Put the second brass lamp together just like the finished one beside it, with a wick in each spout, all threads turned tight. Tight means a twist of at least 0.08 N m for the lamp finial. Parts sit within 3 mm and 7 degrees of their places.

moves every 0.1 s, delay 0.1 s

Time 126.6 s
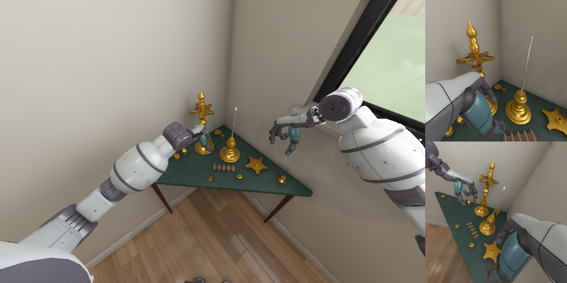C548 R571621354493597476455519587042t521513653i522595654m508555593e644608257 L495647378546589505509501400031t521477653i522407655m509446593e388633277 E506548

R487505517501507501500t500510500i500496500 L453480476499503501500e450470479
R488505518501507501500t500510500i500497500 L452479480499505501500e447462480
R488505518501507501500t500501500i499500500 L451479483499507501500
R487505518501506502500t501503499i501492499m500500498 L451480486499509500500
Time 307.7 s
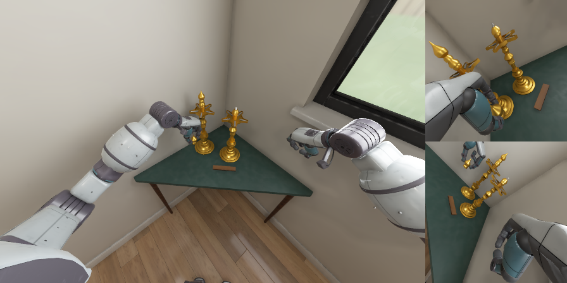C548 R593627352530594517450500586000t524545633i527571636m509555593e651609231 L475644386500600500440500420015t521468653i524419655m509445579e385625287 E506548

L519474498500503500500
L519473500500503500500t502485497
L521471501500504500500
L527466503499505500500
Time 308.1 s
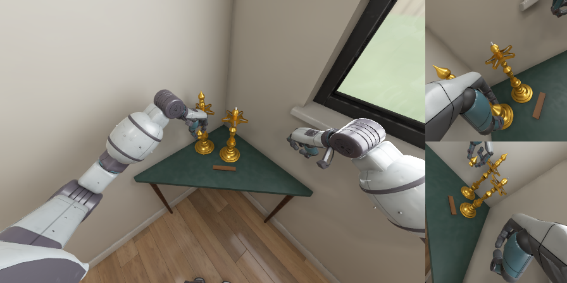C548 R593627352530594517450500587000t524545633i527571636m509555593e651609231 L484633385500600500436500423015t521467653i524419655m509445579e390622294 E506548

L531462505499505500500
L535460508500505499500
L536462511500505499500
L536463513500505500500
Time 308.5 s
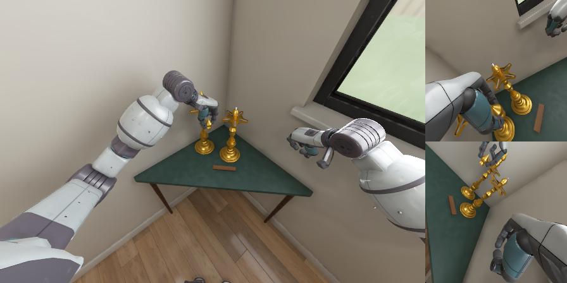C548 R593627352530594517450500587000t524545633i527571636m509555593e651609231 L497617387500600500430500428015t521467653i524419655m509445579e400617307 E506548

L536464515500505500500
L537466517500505500500
L538470519500505500500
L538475520501505499500
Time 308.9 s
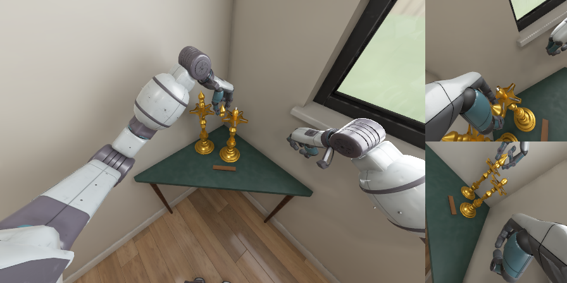C548 R593627352530594517450501587000t524545633i527571636m509555593e651609231 L512602394500600499425499434015t521467653i524419655m509445579e415608322 E506548

L534482519501505499500
L524493514501504500500
L514501508501503500500
L506503504t503486497
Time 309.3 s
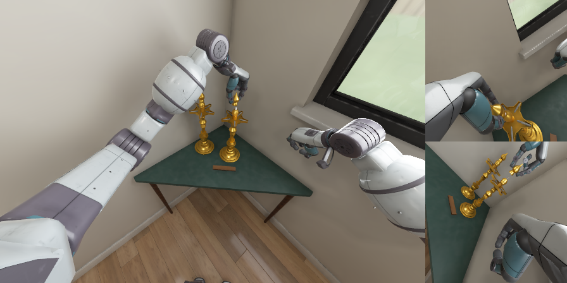C548 R593627352530594517450500587000t524545633i527571636m509555593e650609231 L526594402500600499420499439015t521467653i524419655m509445579e428599330 E506548

hold
L499500500
hold
hold
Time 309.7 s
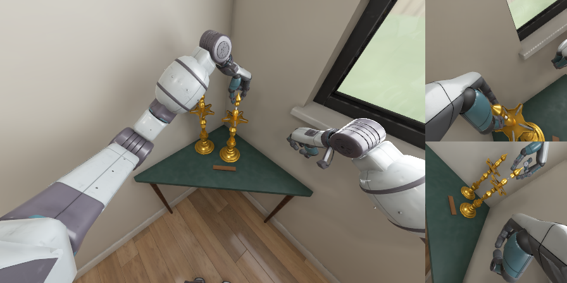C548 R593627352530594517450500586000t524545633i527571636m509555593e651609231 L528595403500600500420500441015t522467653i524419655m509445579e430599330 E506548

hold
hold
L499502499
L499504499
L500505499
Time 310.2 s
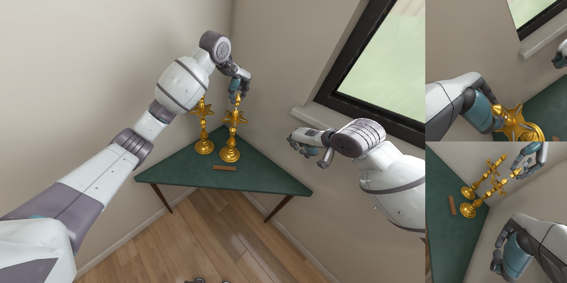C548 R593627352530594517450500586000t524545633i527571636m509555593e650609231 L528596403500600500420500441015t522467653i524419655m509445579e430600330 E506548

L500504499
L500505500
L500505500
L500505500
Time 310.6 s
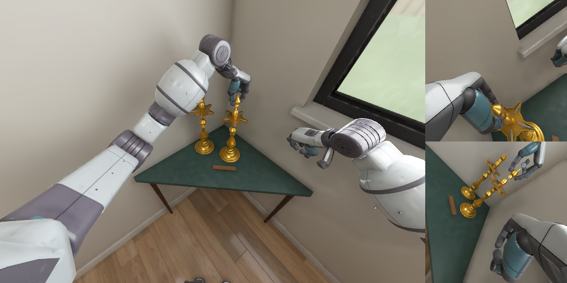C548 R593627352530594517450500586000t524545633i527571636m509555593e651609231 L528598403500600500420500440015t522467653i524419655m509445579e429601329 E506548

L500505500
L500506500
L500506499
L500499500
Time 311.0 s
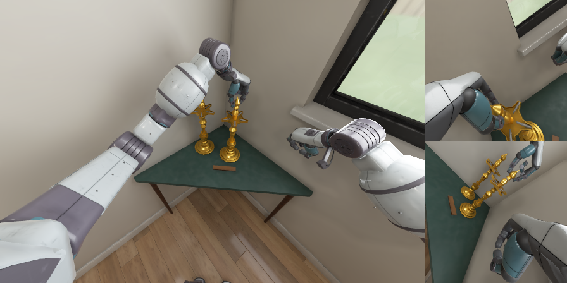C548 R593627352530594517450500586000t524545633i527571636m509555593e651609231 L528601403500600500420500441015t522468654i524419655m509445579e429602329 E506548

hold
hold
hold
hold
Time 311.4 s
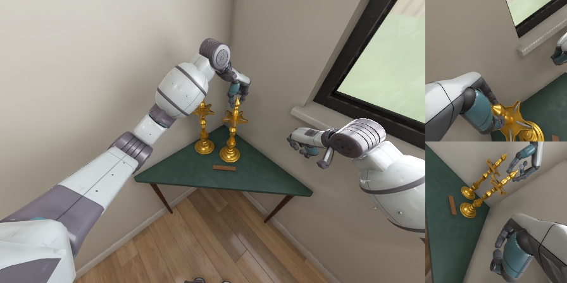C548 R593627352530594517450500586000t524545633i527571636m509555593e651609231 L528601403500600500420500441015t522468654i524419655m509445579e429602329 E506548

hold
Lt501489498i501511498
Lt501496499i501503499m500500502
L500500500t500504500i500495500m500500503
Lt500504500m500500504
Lt501503500i499496500
Lm500500503
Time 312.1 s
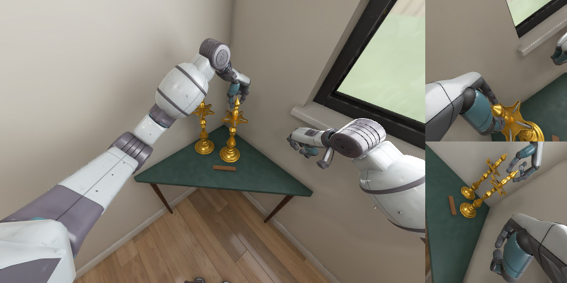C548 R593627352530594517450500586000t524545633i527571636m509555593e651609231 L528601403500600500420500441021t522471654i524415655m509445582e429602329 E506548

Lt502501500i499500500
Lt502499500i500502500m500500502
Lt501495499i500506499
Lt500489498i501512498m500500502
